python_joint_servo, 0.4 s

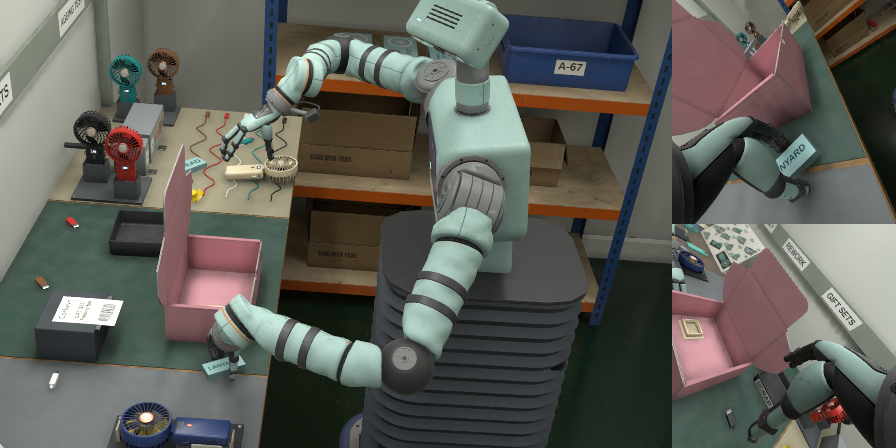R joints 74 62 -51 129 81 -89 84, 478 -104 243, 13 6 -99, 90 41 14, 81, tips 13 -10 103, 18 89 104, 3 90 105. L joints 24 54 -18 95 102 -77 -22, 479 291 15, 0 0 -100, -49 87 0, 52, tips 13 -7 105, 18 -71 105, 3 -71 105. Torso joints 228. Base. Camera 331 1597 1162, -2 -85 -53, -100 -2 7
right.servo_j([1.285, 1.087, -0.887, 2.245, 1.415, -1.561, 1.473])
right.gripper.move(0.081)
right.move_thumb(0.013, -0.010, 0.103)
right.move_index(0.018, 0.089, 0.104)
right.move_middle(0.003, 0.090, 0.105)
left.servo_j([0.426, 0.936, -0.311, 1.663, 1.778, -1.340, -0.380])
left.gripper.move(0.052)
left.move_thumb(0.013, -0.007, 0.105)
left.move_index(0.018, -0.071, 0.105)
left.move_middle(0.003, -0.071, 0.105)
torso.move(0.228)
base.move(0.000, 0.000, 0.000)

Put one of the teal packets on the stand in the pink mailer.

left.servo_j([0.425, 0.934, -0.312, 1.661, 1.772, -1.337, -0.383])
left.gripper.move(0.035)
left.move_thumb(0.013, -0.017, 0.105)
left.move_index(0.018, -0.061, 0.105)
left.move_middle(0.003, -0.061, 0.105)
